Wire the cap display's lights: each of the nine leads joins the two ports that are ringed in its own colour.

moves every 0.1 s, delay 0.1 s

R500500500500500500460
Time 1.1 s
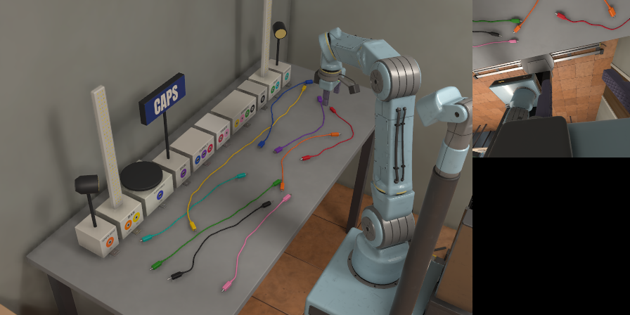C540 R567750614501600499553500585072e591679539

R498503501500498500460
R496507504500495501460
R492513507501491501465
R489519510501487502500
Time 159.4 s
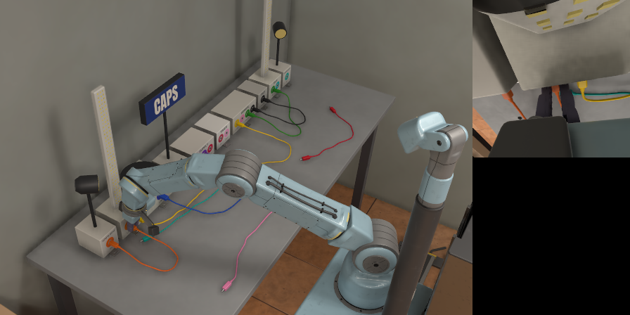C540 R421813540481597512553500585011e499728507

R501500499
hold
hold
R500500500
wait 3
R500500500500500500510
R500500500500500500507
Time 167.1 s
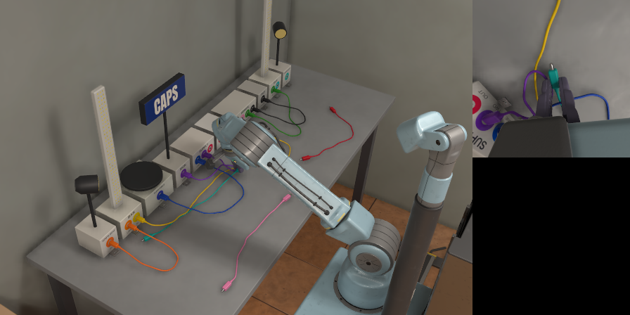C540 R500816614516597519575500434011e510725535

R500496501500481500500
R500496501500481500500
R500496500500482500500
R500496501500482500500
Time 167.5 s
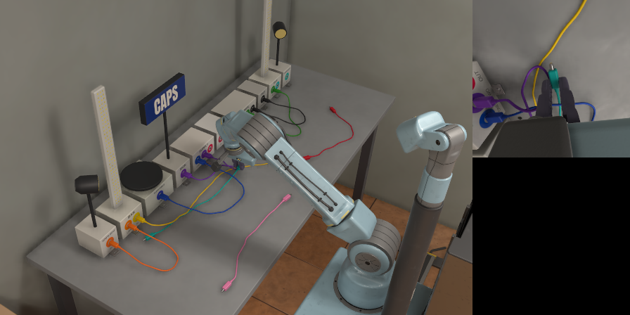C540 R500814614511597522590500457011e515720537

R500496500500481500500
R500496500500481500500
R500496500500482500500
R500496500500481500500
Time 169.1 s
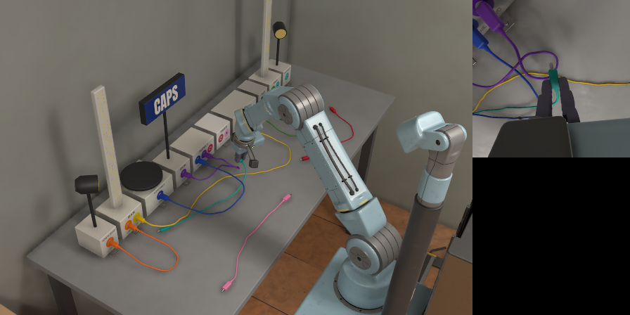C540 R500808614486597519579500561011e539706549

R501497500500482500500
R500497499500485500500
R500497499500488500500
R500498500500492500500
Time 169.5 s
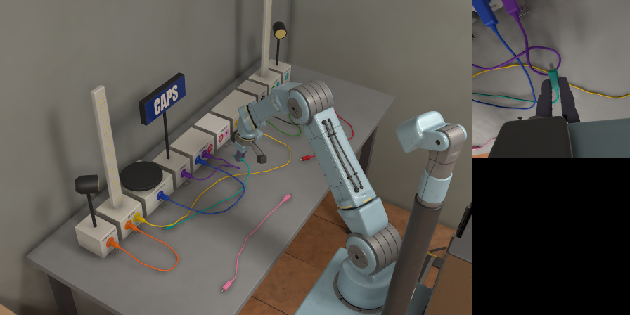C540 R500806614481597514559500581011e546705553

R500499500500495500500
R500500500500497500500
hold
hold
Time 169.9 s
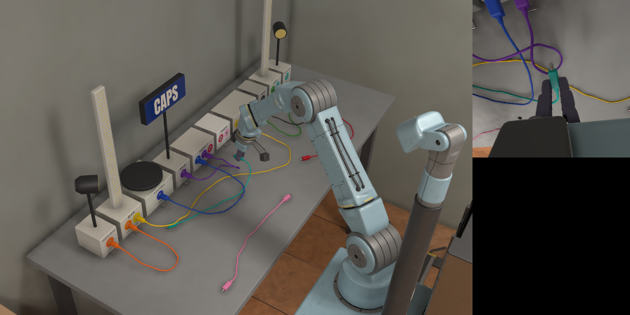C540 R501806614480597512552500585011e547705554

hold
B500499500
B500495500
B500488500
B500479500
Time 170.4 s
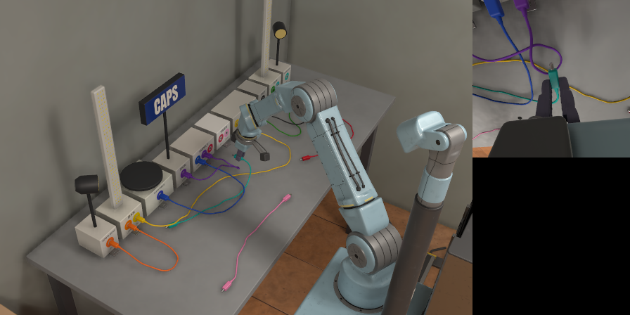C540 R501806614480597513553500585011e547705555

B501471500
B501464501
R500500501 B500458501
B501452501
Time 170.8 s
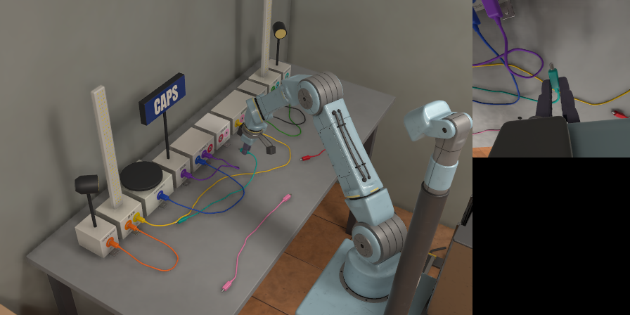C540 R507806624480597512553500585011e553705565

B501446501
B501441501
B501437501
B501435501
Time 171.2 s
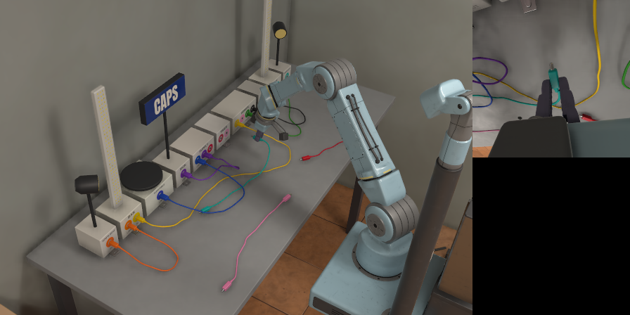C540 R519806643480597512552500585011e565705584

B501433501
B501433501
B501431501
B501432501
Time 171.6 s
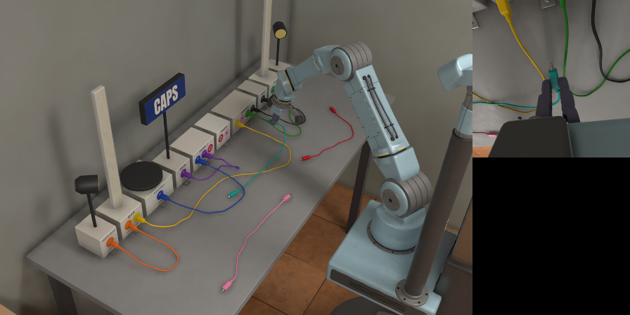C540 R534806668480597512552500585011e580705609

B501434501
B501436501
B501439501
B500443501
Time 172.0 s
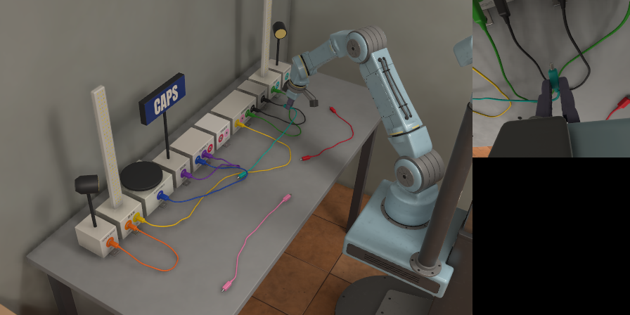C540 R550806696480597512552500586011e599705639

B500449501
B501455501
B500460501
B500467501
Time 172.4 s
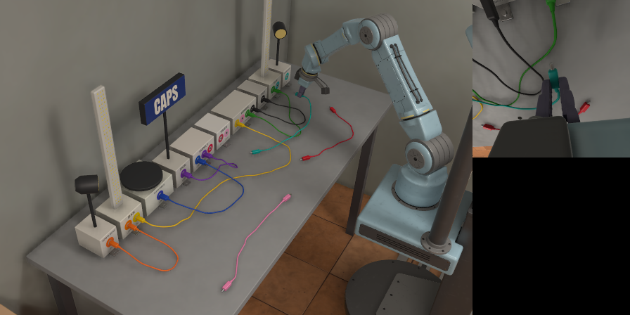C540 R561806714480597512551500586011e610705656

B501474500
B500482500
B499490500
hold
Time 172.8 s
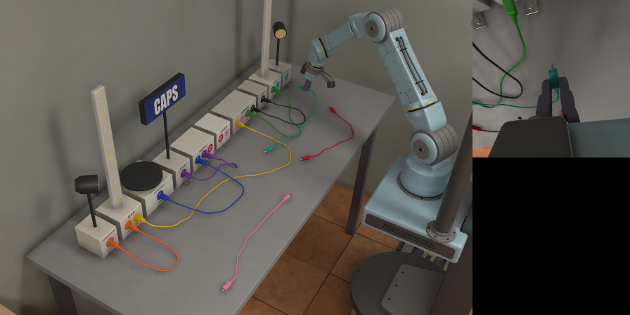C540 R566806722480597512551500586011e614705663

hold
hold
hold
hold
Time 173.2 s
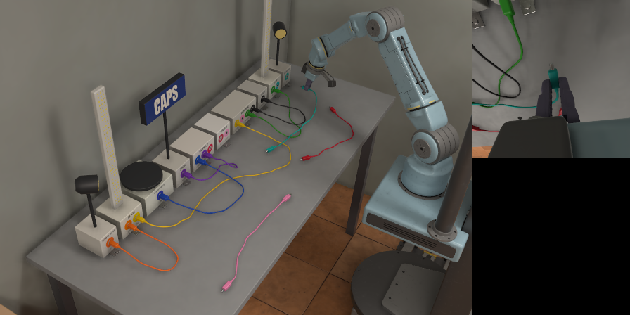C540 R567806722480597512551500586011e614705664

R500501508
R500502518
R500504529500501500500
R498505536
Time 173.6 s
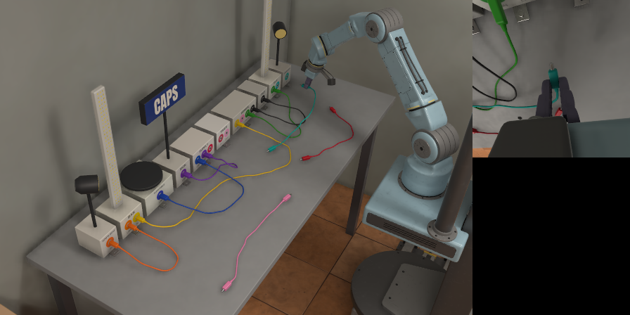C540 R567807728480597512552500586011e614707666

R495508539
R490510537
R486511530
R484510522
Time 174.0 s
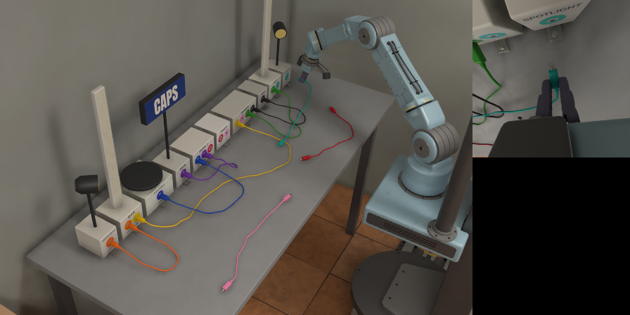C540 R563811745480597512552500585011e610722677

R486506514
R489503508
R494501503
R498500501
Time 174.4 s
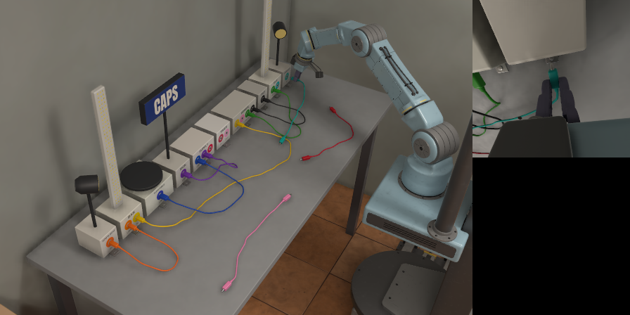C540 R558813750480597512552500585011e607729680

hold
hold
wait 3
R499499500
R497499501
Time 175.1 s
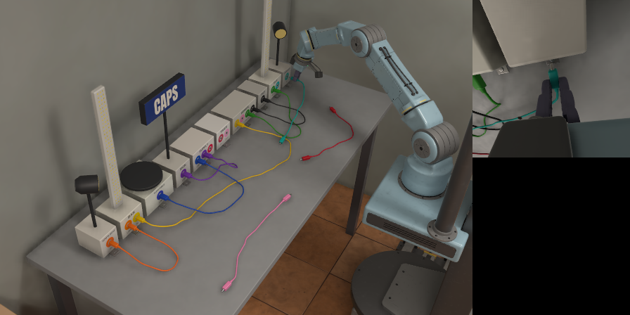C540 R558812750480597512552500585011e607729680

R495500502500501500500
R496501503
R497500502
R497499502
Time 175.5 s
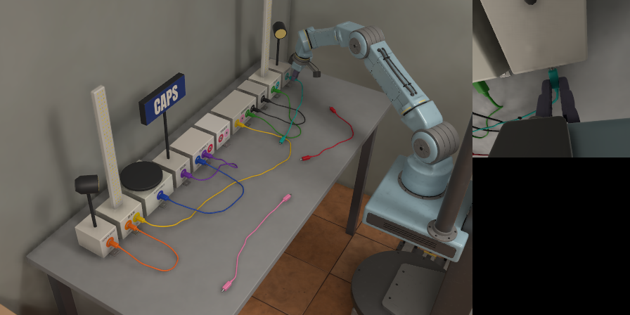C540 R556813751480597513553500585011e606731680

R496500502
R497500502
R497500502
R496500503
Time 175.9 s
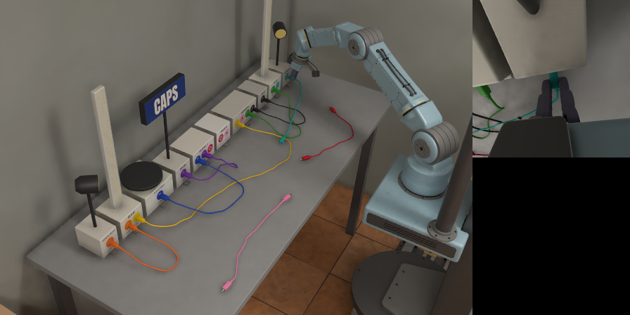C540 R555812751480597512553500585011e605732681

R495500503
R494500504
R493500504
R492500505
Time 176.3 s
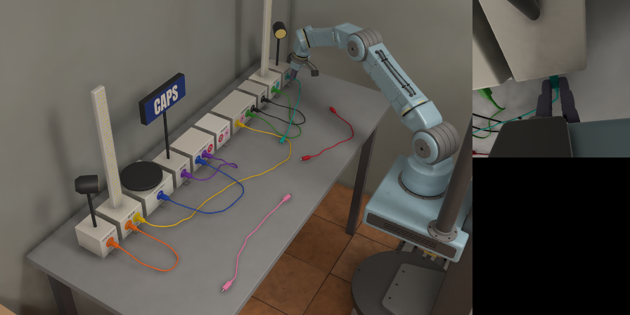C540 R555812752481598512553500585011e604734681

R491500505
R490500506
R490500506
hold
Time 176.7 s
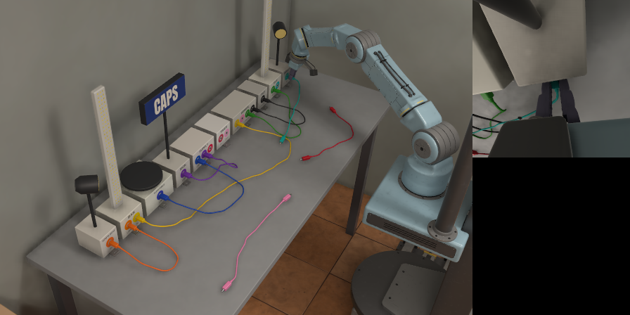C540 R554812752482598511553500585011e604735681

hold
R497500502501500501500
R500500500500500500500
R501500500
hold
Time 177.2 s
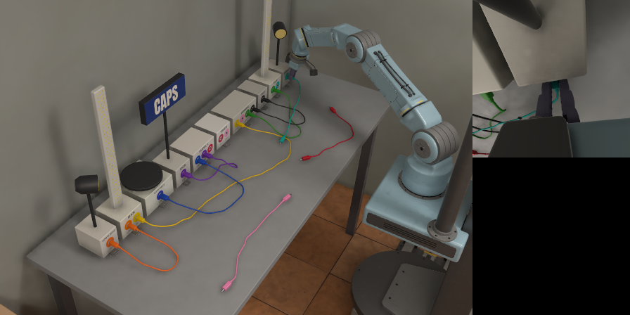C540 R554812752482598511553500585011e604735681

hold
R501500500500500500510
R501500500500500500507
hold
R501500500
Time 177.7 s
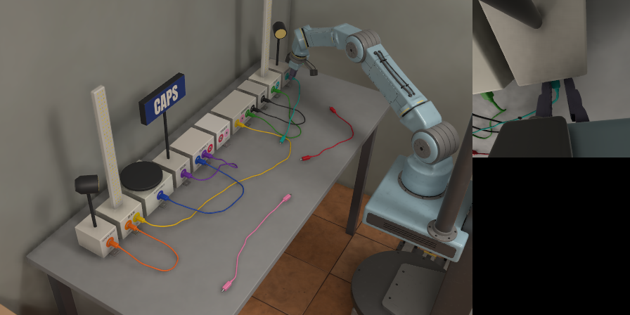C540 R554812752481598511553500585019e604735681

hold
hold
R503493497500498500500
R507485494500496500500
R510481491500491500500
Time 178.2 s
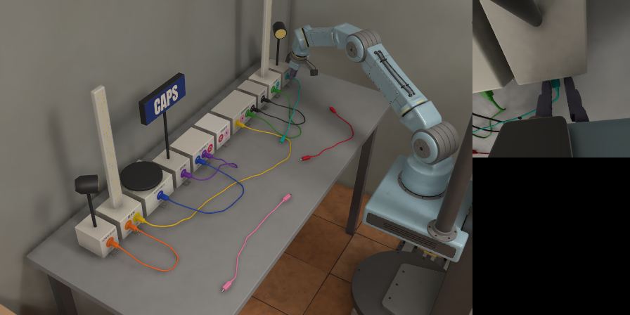C540 R555811751481598511551500586019e606731680

R512484487500485500500
R510487480500482500500
R505491473500482500500
R498497466500482500500
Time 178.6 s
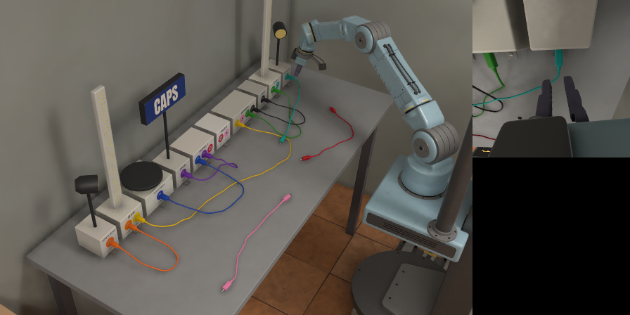C540 R559804746479598507535500594019e611724679

R494500462500482500500
R492501460500481500500
R492502460500481500500
R492503459500482500500
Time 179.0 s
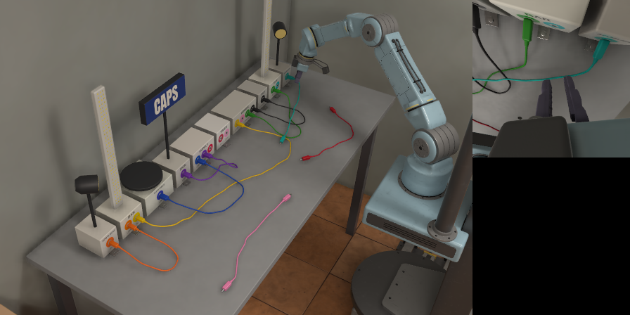C540 R557804728478597501504500600019e614713672

R491503459500482500500
R491502460500481500500
R492502460500481500500
R492502459500482501500
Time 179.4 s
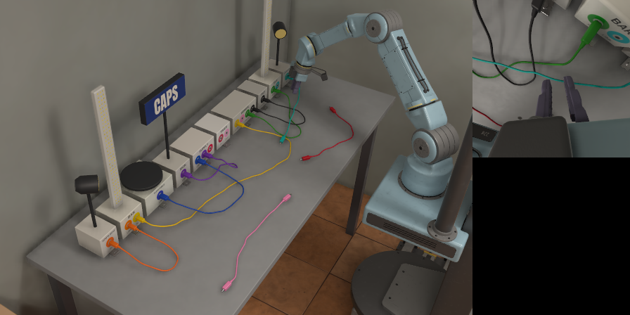C540 R553805712478597495479500598019e615709669

R491502459499482501500
R492502460499482500500
R492503460500482500500
R492503460500482500500
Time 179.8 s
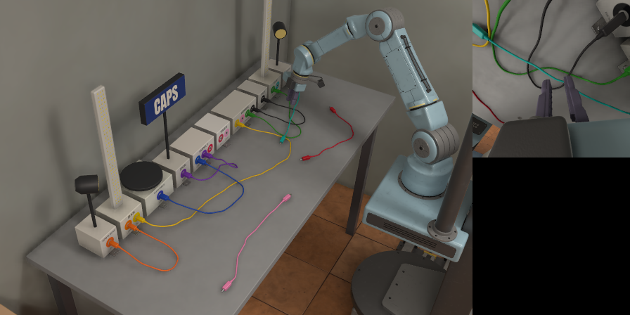C540 R549806692480597488450500587019e614705663

R492503460500482500500
R492503461500481500500
R493504463500482500500
R494506465499483500500
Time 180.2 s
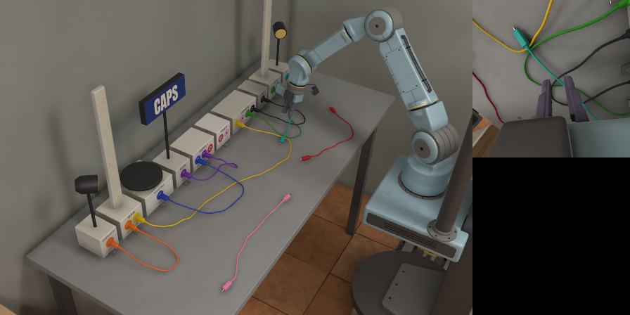C540 R546807675484597483428500569019e611704660

R494507467499483500500
R495506474500485500500
R496505479500488500500
R497505485499492500500
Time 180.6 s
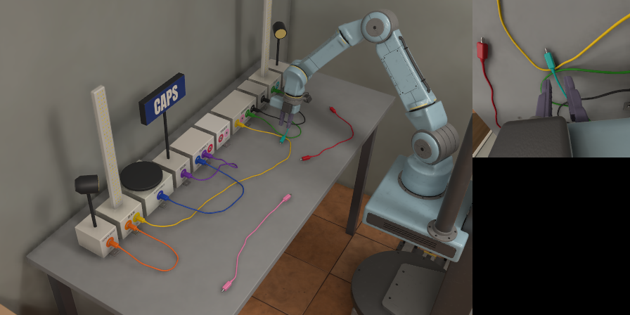C540 R544810662488597480413500550019e608705658

R498504491499495500500
R499501495500497500500
R500500498
hold
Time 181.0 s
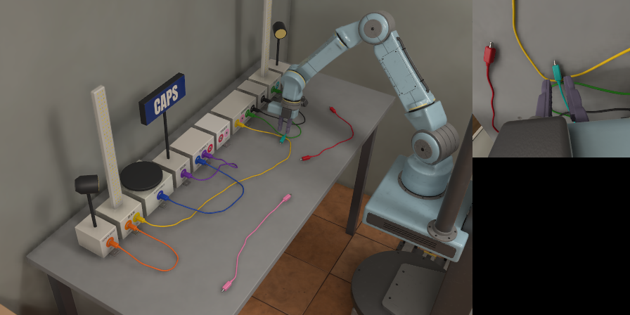C540 R543811658490597478410500543019e607706658

hold
hold
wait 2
R499505499503500499503
R499510499506499498500
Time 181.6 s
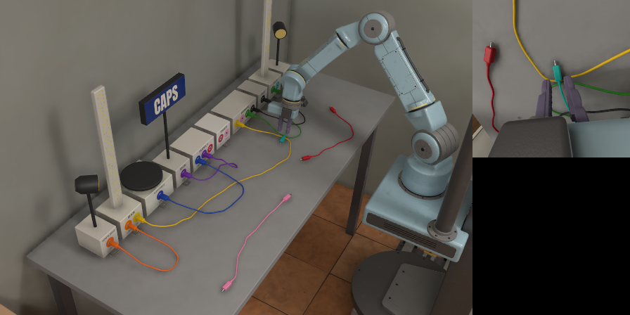C540 R543811658490597479410500544019e607706658

R498515498507498497500
R499518499508499496500
R499517499506499497500
R500513499
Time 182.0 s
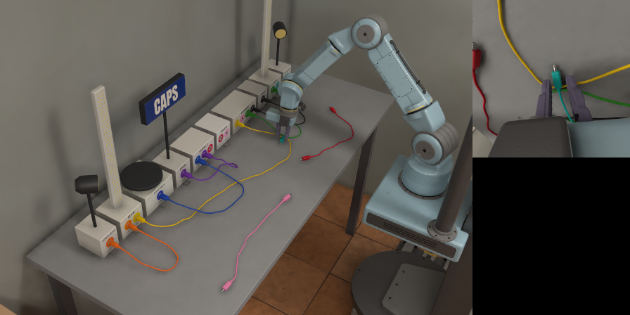C540 R542819657495599490409500542022e599708653

R501508501
R500503500
hold
hold
R500500500501500500478
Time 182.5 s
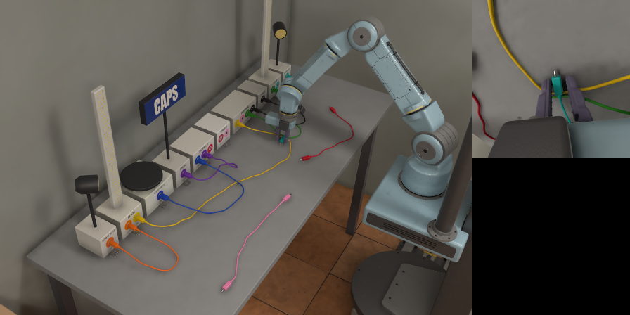C540 R542821658495599490409500542022e598709653

hold
hold
hold
hold
